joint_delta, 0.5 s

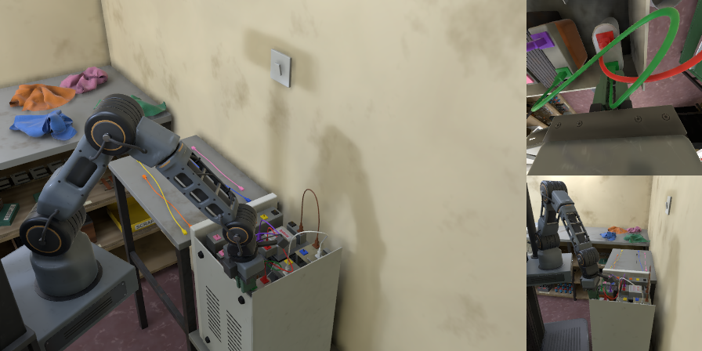R joints 59 28 112 5 36 -42, 291 -364 70, 7 -2 -100, -34 -94 0, 9. Torso joints 533. Camera -425 -899 968, 69 47 -55, 57 -82 1

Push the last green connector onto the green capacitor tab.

R498501496490510510515
